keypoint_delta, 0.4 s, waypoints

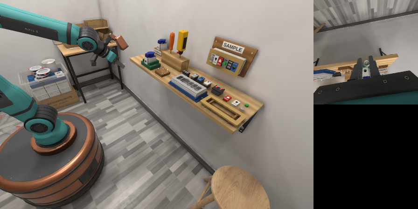R -195 392 771, 51 76 40, -65 4 76, 19. Base. Camera 1290, 2 67 74, 100 -4 0

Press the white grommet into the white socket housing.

R498499499488500514512499486 B527500500
